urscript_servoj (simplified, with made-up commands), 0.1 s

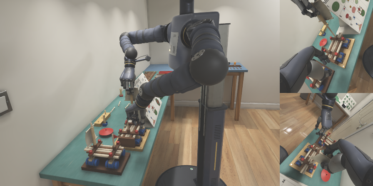R joints 86 39 -106 131 56 -48 33, 359 -20 279, 0 -4 -100, 35 94 -4, 17, tips 15 30 125, 24 60 125, 6 64 125, -10 41 61, -21 40 55. L joints 66 69 -107 128 49 -30 13, 351 174 179, 0 0 -100, -48 88 0, 20, tips 15 -29 125, 23 -64 125, 7 -65 125, -10 -40 66, -21 -39 60. Torso joints 829. Base. Camera 429 975 620, -11 -94 -33, -99 14 -7
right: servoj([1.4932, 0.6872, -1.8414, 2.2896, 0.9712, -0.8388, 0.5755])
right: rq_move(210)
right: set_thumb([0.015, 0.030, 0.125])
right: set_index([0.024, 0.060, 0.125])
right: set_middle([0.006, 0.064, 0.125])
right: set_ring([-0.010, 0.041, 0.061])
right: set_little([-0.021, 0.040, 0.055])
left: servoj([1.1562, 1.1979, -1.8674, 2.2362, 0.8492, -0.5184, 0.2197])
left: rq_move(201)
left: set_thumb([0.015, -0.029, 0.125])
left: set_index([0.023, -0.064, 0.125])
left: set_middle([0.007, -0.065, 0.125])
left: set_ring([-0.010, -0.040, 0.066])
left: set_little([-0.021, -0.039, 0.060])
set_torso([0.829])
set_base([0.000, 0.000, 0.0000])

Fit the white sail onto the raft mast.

right: servoj([1.4802, 0.6858, -1.8457, 2.2835, 0.9557, -0.8349, 0.5759])
right: rq_move(249)
right: set_thumb([0.015, 0.035, 0.123])
right: set_index([0.023, 0.057, 0.125])
right: set_middle([0.006, 0.061, 0.124])
left: set_little([-0.021, -0.039, 0.059])
set_base([0.000, 0.000, 0.0002])
